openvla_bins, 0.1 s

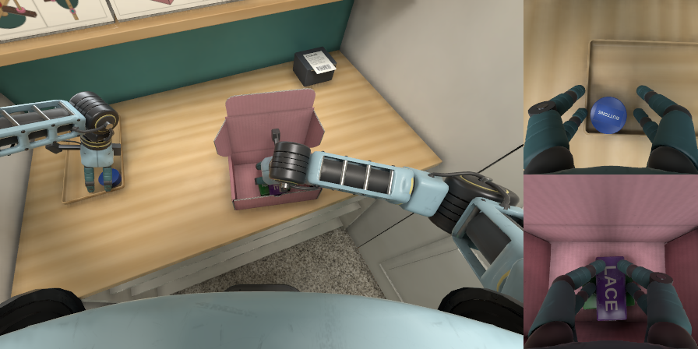R 35 -6 630, -7 6 100, 99 -14 8, 14, tips 19 -14 131, 19 16 131, -19 30 131, -19 -30 131. L -448 2 631, -44 59 68, -36 -81 47, 68, tips 19 42 131, 19 -42 131, -19 -43 131, -19 42 131. Base. Head 0 60. Camera 583, 0 -50 -86

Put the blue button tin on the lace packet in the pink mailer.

128 128 128 128 129 129 16 128 129 128 128 127 128 128 128 128 128 128 128 127 125 130 128 128 128 156 128 128 128 128 128 128 128 128 128 128 128 128 128 128 128 128 128
